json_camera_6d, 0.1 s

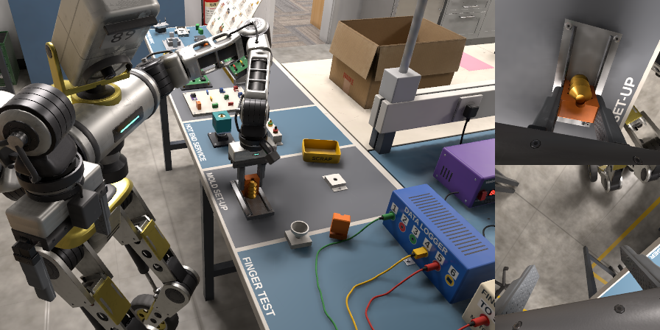R -229 121 558, -4 81 59, 32 -55 78, 110. L 8 47 1091, -4 81 58, -94 16 -29, 40. Base. Camera 723, 4 -81 -59
{"right": {"position": [-0.229, 0.121, 0.558], "rotation": [-0.948, -0.218, 0.232, 0.315, -0.547, 0.775], "gripper": 0.110}, "left": {"position": [0.008, 0.047, 1.091], "rotation": [0.330, 0.559, -0.761, -0.943, 0.158, -0.293], "gripper": 0.040}, "base": [0.000, 0.000, 0.000]}

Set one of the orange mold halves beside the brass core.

{"right": {"position": [-0.228, 0.121, 0.558], "rotation": [-0.948, -0.218, 0.232, 0.316, -0.547, 0.775], "gripper": 0.110}, "left": {"position": [0.008, 0.047, 1.091], "rotation": [0.330, 0.559, -0.761, -0.943, 0.158, -0.292], "gripper": 0.063}, "base": [0.000, 0.000, 0.000]}
